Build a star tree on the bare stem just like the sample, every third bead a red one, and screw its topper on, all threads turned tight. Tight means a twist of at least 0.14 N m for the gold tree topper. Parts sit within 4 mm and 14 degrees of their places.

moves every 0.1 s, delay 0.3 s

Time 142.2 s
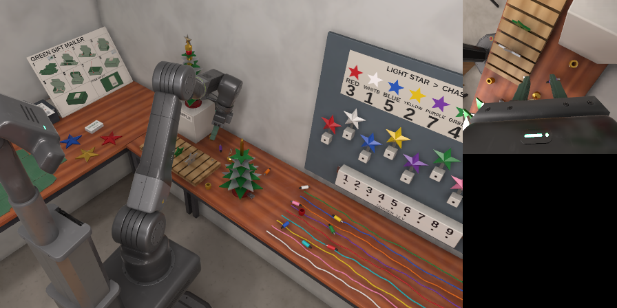C542 R477758556465593497519510598040e456653490

R498518521509519512500
R499518511505512507500
R498515504502506504500
R499509500
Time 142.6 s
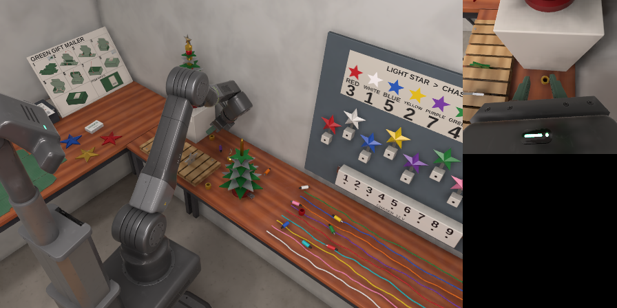C542 R474766574447576537557499582040e465659493

R499505499
hold
hold
hold
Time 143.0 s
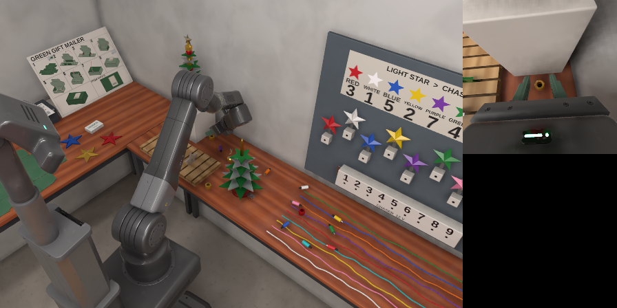C542 R474772577447571547566500575040e467663495

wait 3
R499499499
hold
hold
R500499499
R500500499
R500505499
R500510498
R499512498
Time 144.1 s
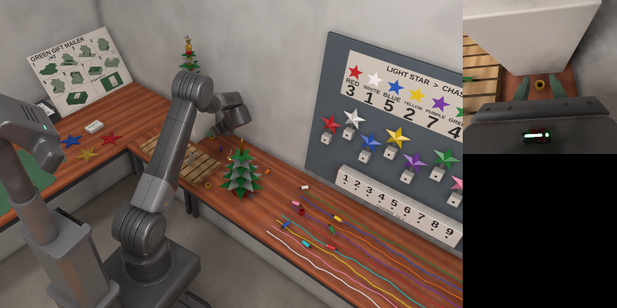C542 R473772577447571546566500575040e467664495

R499511498
R499508499
R500505499
hold
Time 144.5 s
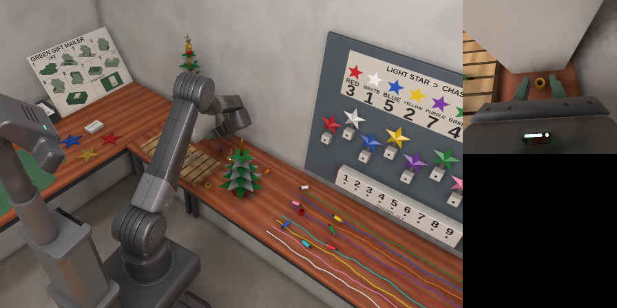C542 R473777577447571546566500575040e468666496

hold
R500499499500500500460
hold
hold
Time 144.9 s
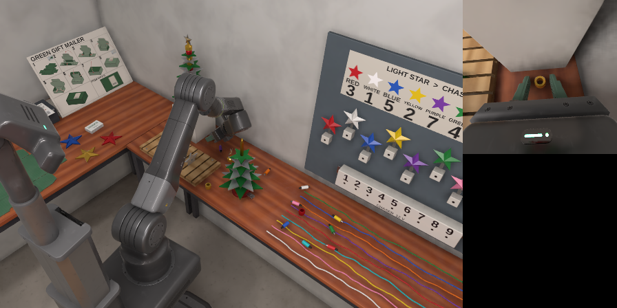C542 R473779577447571546566500575040e468667497

hold
hold
hold
hold
hold
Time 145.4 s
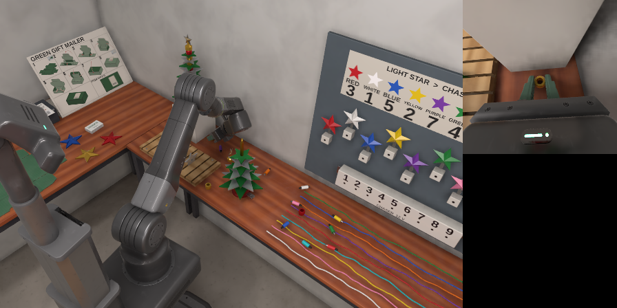C542 R473779577447571546566500575021e468667497

R500490499
R500480497
R504469488
R508463479500501501500
R513456469501502501500
R515455462500502501500
R516455458
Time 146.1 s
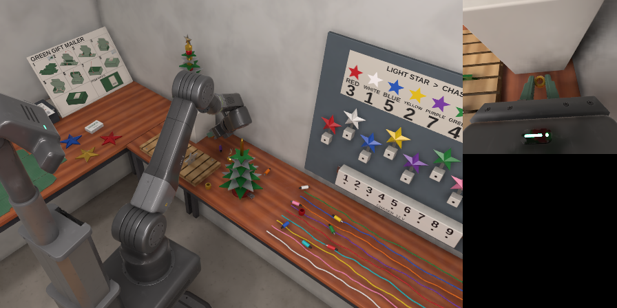C542 R474772575447571547566500575021e467662494

R517457457500501501500
R517457456500502501500
R517458455
R517459455500502500500
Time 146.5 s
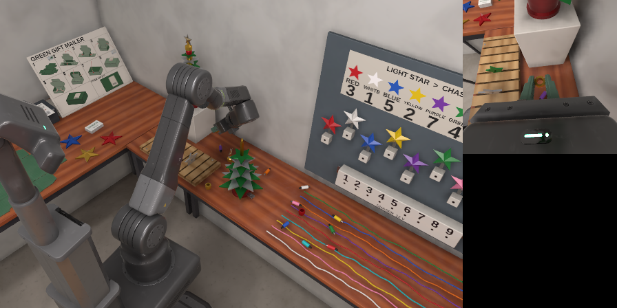C542 R480753560447570548568500573021e467648478

R517459455500502500500
R517459454500502500500
R518460454500502500500
R518462453500503500500
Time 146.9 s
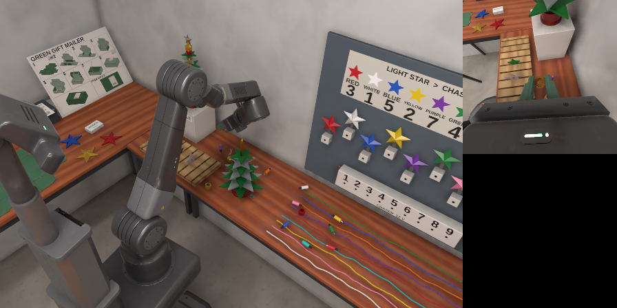C542 R488735541449569551570500571021e464636461

R518464453500503500500
R518469453500503500500
R517477455499504499500
R514491464499503499500
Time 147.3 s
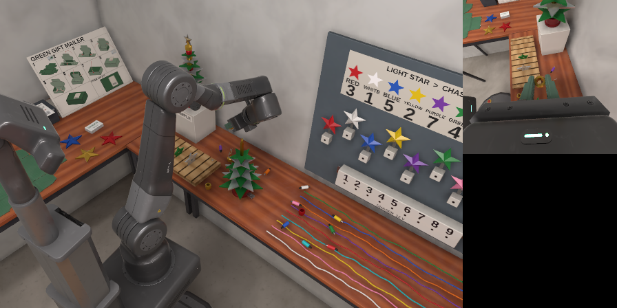C542 R495718521451569553573500568021e458629444

R509503475499502499500
R505509488
R501507496
R500504499499500500500
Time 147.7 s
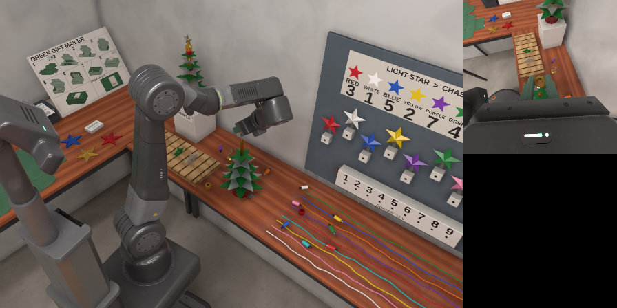C542 R502709503455570556577499564021e454625434

hold
R499500500
hold
hold
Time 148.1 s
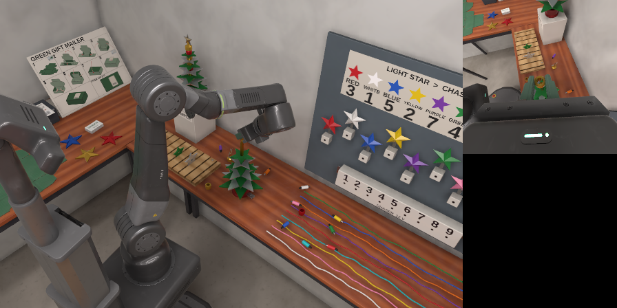C542 R504712500455570555577500563021e455626434

hold
hold
R499500501
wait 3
R499503500
R499507500
R499510500
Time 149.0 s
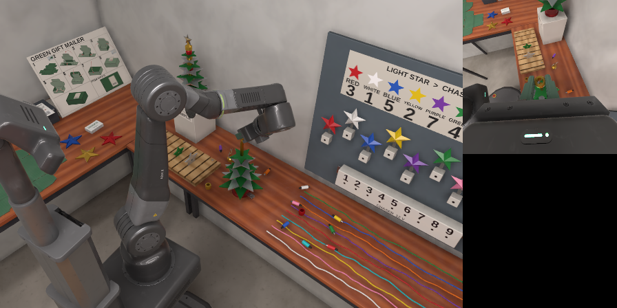C542 R504712500455571555577500563021e455626434

R499510499
R499512499
R499515500
R499523500
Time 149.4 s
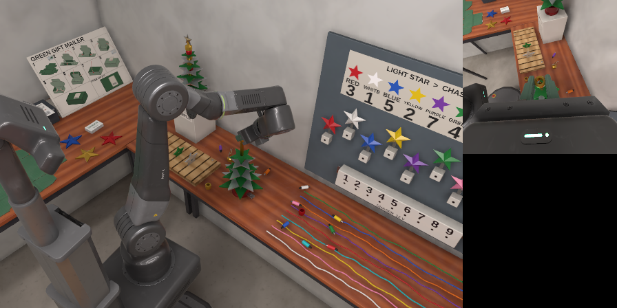C542 R504715500455570555577500563021e456626435

R499528500
R499525499
R499519499
R499512500
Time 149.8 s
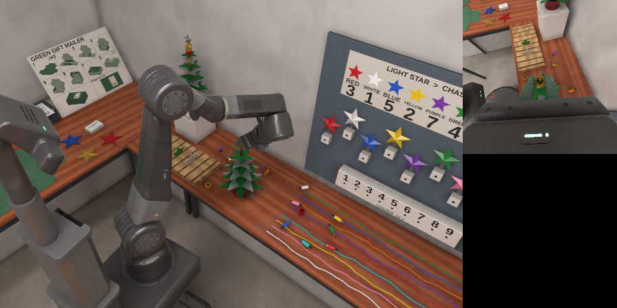C542 R504722500455570555577500563021e459627437

R499508500
hold
hold
hold
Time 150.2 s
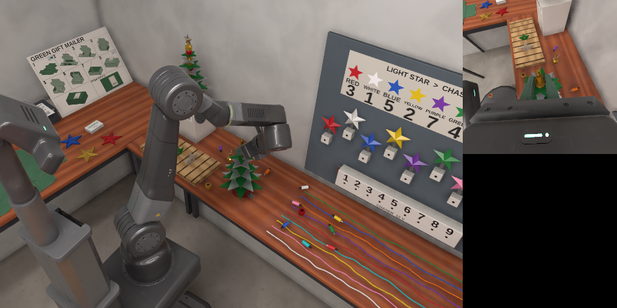C542 R504731500455570555578500563021e464629439

hold
R499500499500500500512
hold
hold
R499499500
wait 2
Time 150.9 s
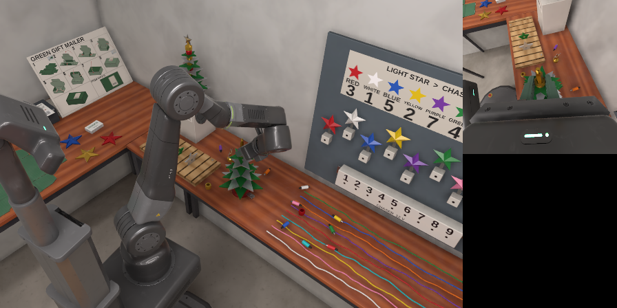C542 R504732500455571555578500563021e464629440

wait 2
R503493495
R507487488500500499500
R508483479499497495500
R505485473497491491500
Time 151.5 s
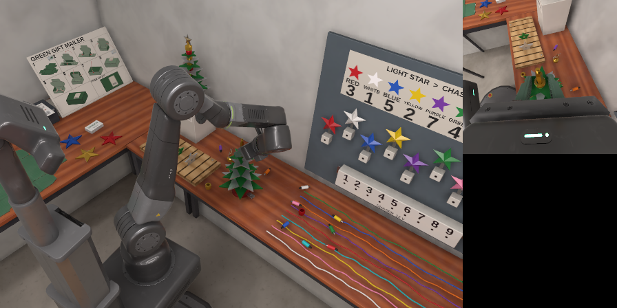C542 R504732500455570555578500563033e464629440

R492491473495482484500
R477500479494474479500
R461507496495469477500
R452511513497467479487
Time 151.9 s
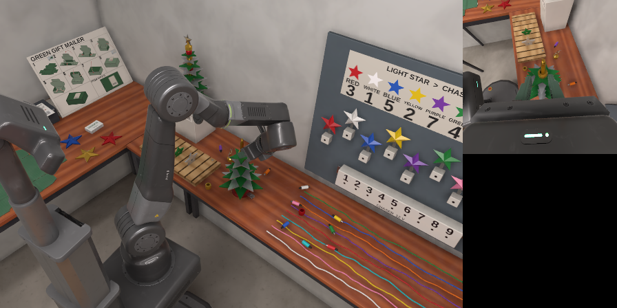C542 R507726492457574551574496568033e460627436

R451515526498467482500
R454518533499469484500
R458521539499470486500
R461524541499471488500
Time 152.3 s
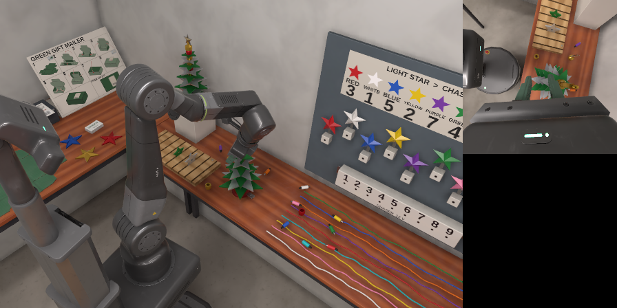C542 R493728490466589529535484592033e446624433

R464527543499472490500
R467528543499472490500
R469529543499472489500
R471530541499472489500
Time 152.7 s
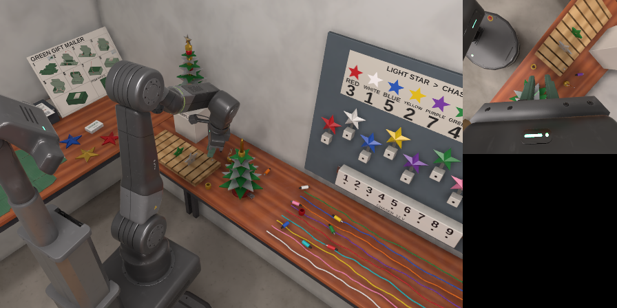C542 R475737506477596513487484598020e441624441

R476529536499474489500
R482527528499477491500
R489522519500483494500
R494519511500490496500
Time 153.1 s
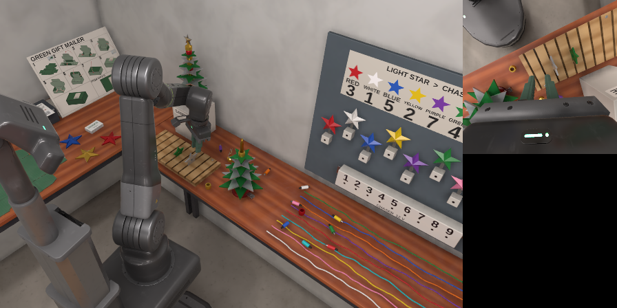C542 R461749524489599503446491584020e438630459

R497513504500495498500
R499508501
hold
R501501499
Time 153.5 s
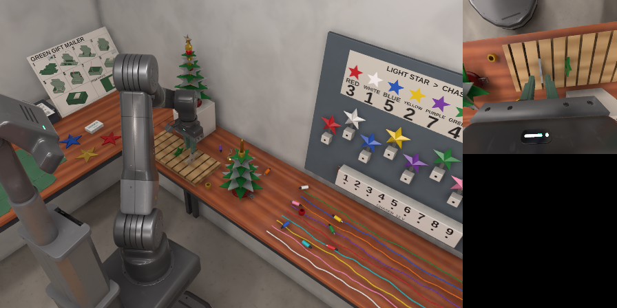C542 R455760534499600500426500567020e434636471

hold
hold
hold
hold
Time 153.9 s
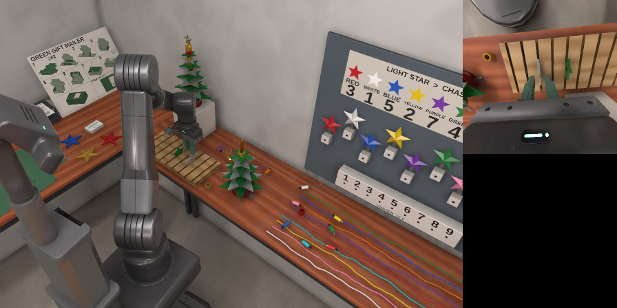C542 R455762534500600500424500565020e434637473

R500499498
R501499498
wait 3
R500505499
R500510498
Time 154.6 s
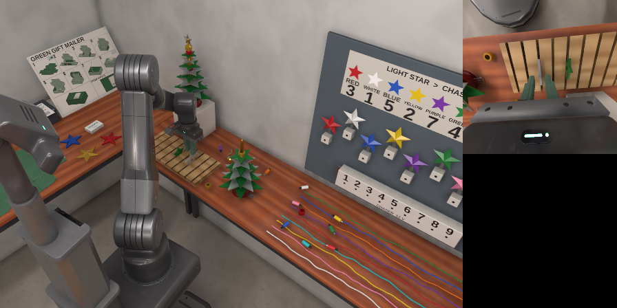C542 R456762534500600500425500566020e434637473

R500512498
R500511499
R500509499
R500506499500500499500
hold
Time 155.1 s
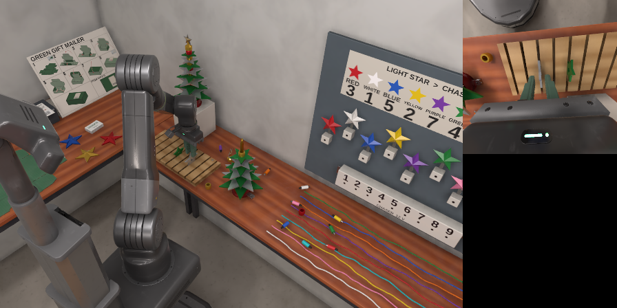C542 R456765534500600500425500566020e434638475

hold
hold
R500499499501500500480
hold
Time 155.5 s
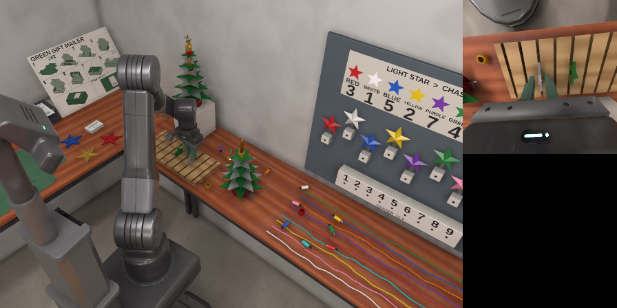C542 R455769534501600500425501566020e434639478

R500499498500500500500
hold
R500499499
hold
hold
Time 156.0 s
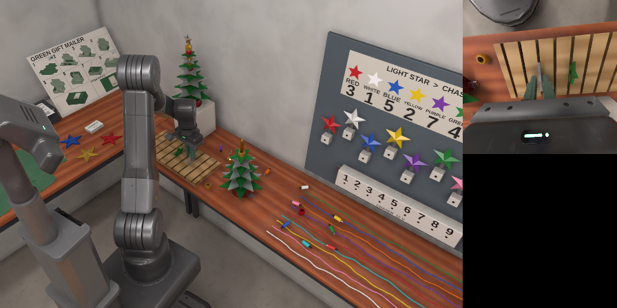C542 R455768534501600500425500566005e434639477

hold
R500490499
R501480498499500499500
R506471494496497494500
R513466488492495487500
R520458482487493479500
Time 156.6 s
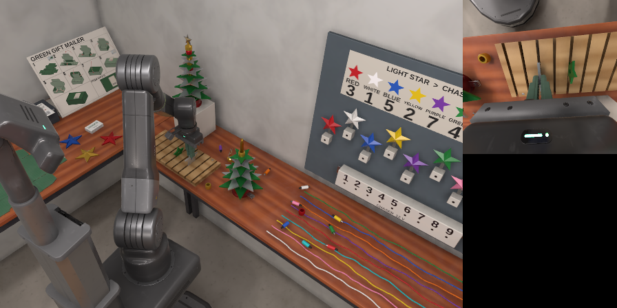C542 R455766534501600500425501566004e434639476

R527452477483492473500
R533446473481492468500
R537443471480493464500
R538442469479494462500
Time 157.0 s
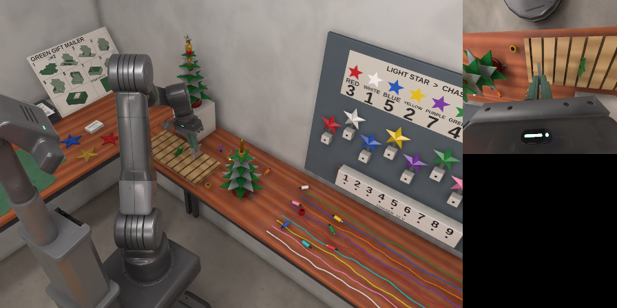C542 R462750528523596487422527557004e431634469

R538442469478495462500
R539447469478496462500
R540455469479496463500
R540469472482496468500
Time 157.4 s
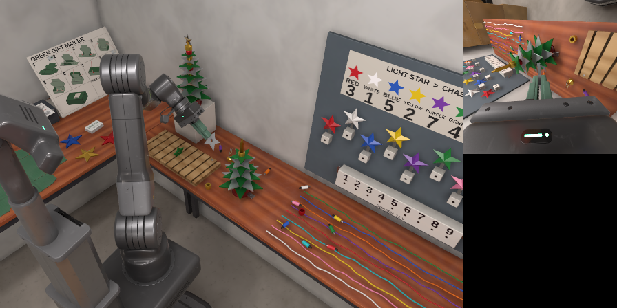C542 R477726516568565467445576535004e428632465

R538484476486496475500
R530500483490497483500
R520509489494497490500
R510510494497498495500
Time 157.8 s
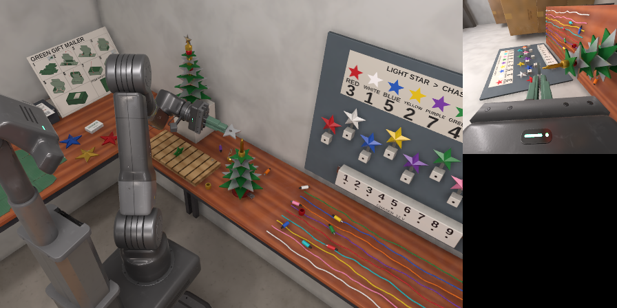C542 R494710504590515460487599508004e431633467

R504508496
hold
R500501499
hold
